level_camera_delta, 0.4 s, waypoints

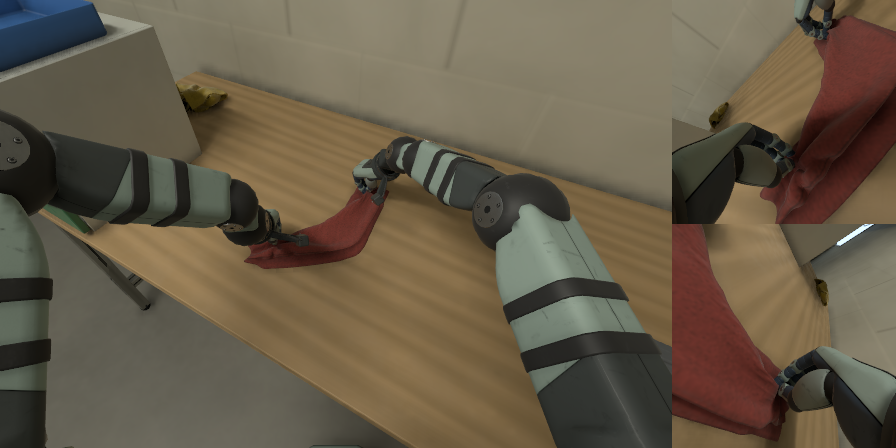R 79 545 582, 16 97 16, -73 0 69, 0, tips 8 44 99, 16 47 105, 2 50 106, -10 44 102. L -132 543 421, 0 100 1, 6 1 -100, 0, tips 12 -42 101, 20 -49 106, 3 -48 105, -11 -44 102. Base. Head 0 49. Camera 564, 0 75 66, 100 0 0

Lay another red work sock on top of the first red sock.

R500500500500500500513t507479507i502504501m502499500r500507500 L500500499500500500510t501516505i498501500m501499500r500494500
